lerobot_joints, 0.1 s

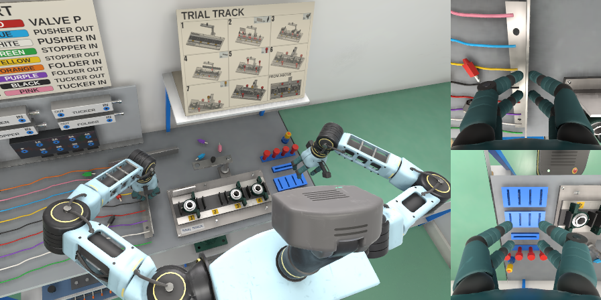R joints 45 82 -54 124 -100 86 130, 375 -331 148, -1 -1 -100, -1 100 -1, 39, tips 18 -28 131, 19 27 131, -19 28 131, -19 -28 131. L joints 83 47 -112 93 -97 63 -43, 475 232 34, 0 0 -100, -3 -100 0, 7, tips 19 11 131, 19 -12 131, -19 -12 131, -19 12 131. Torso joints 792. Base. Camera -2 256 1107, 46 -29 -84, -30 -94 15
{"right_j1.pos": 44.7, "right_j2.pos": 81.9, "right_j3.pos": -54.5, "right_j4.pos": 123.8, "right_j5.pos": -100.2, "right_j6.pos": 85.8, "right_j7.pos": 130.0, "right_grip.pos": 35, "right_thumb_x.pos": 18.4, "right_thumb_y.pos": -28.0, "right_thumb_z.pos": 131.1, "right_index_x.pos": 18.6, "right_index_y.pos": 27.4, "right_index_z.pos": 130.8, "right_middle_x.pos": -18.6, "right_middle_y.pos": 27.9, "right_middle_z.pos": 131.1, "right_ring_x.pos": -18.6, "right_ring_y.pos": -27.6, "right_ring_z.pos": 131.1, "left_j1.pos": 83.1, "left_j2.pos": 46.7, "left_j3.pos": -112.1, "left_j4.pos": 93.1, "left_j5.pos": -97.0, "left_j6.pos": 63.1, "left_j7.pos": -42.9, "left_grip.pos": 6, "left_thumb_x.pos": 18.9, "left_thumb_y.pos": 11.3, "left_thumb_z.pos": 131.2, "left_index_x.pos": 18.6, "left_index_y.pos": -11.5, "left_index_z.pos": 131.2, "left_middle_x.pos": -18.6, "left_middle_y.pos": -12.1, "left_middle_z.pos": 130.7, "left_ring_x.pos": -18.6, "left_ring_y.pos": 11.6, "left_ring_z.pos": 131.1, "t1.pos": 792.4, "forward.pos": 0.0, "left.pos": 0.0, "turn_left.pos": 0.0}

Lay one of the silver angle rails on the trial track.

{"right_j1.pos": 44.7, "right_j2.pos": 81.9, "right_j3.pos": -54.5, "right_j4.pos": 123.9, "right_j5.pos": -100.2, "right_j6.pos": 85.8, "right_j7.pos": 130.0, "right_grip.pos": 35, "right_thumb_x.pos": 18.4, "right_thumb_y.pos": -27.7, "right_thumb_z.pos": 130.6, "right_index_x.pos": 18.6, "right_index_y.pos": 27.7, "right_index_z.pos": 130.9, "right_middle_x.pos": -18.6, "right_middle_y.pos": 27.7, "right_middle_z.pos": 131.1, "right_ring_x.pos": -18.6, "right_ring_y.pos": -27.9, "right_ring_z.pos": 131.1, "left_j1.pos": 83.1, "left_j2.pos": 46.8, "left_j3.pos": -112.1, "left_j4.pos": 93.1, "left_j5.pos": -97.0, "left_j6.pos": 63.1, "left_j7.pos": -42.9, "left_grip.pos": 1, "left_thumb_x.pos": 18.9, "left_thumb_y.pos": 6.3, "left_thumb_z.pos": 131.2, "left_index_x.pos": 18.6, "left_index_y.pos": -6.5, "left_index_z.pos": 131.2, "left_middle_x.pos": -18.6, "left_middle_y.pos": -8.1, "left_middle_z.pos": 130.7, "left_ring_x.pos": -18.6, "left_ring_y.pos": 6.6, "left_ring_z.pos": 131.1, "t1.pos": 792.5, "forward.pos": 0.0, "left.pos": 0.1, "turn_left.pos": 0.0}
